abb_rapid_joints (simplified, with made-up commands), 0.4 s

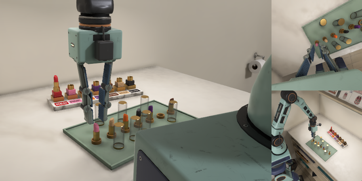R joints -18 30 -5 122 6 29 2, 421 97 83, 0 0 -100, 10 -99 -1, 21. Torso joints 403. Camera -92 263 328, 84 -43 -34, -44 -90 4
MoveAbsJ [-18.4,29.7,-5.4,122.1,6.2,28.6,2.4], v10, fine, tool0;
g_MoveTo 21.0;
Set_torso [403.3];

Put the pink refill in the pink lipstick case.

MoveAbsJ [-17.4,35.2,-4.3,121.7,7.0,23.4,1.7], v100, fine, tool0;
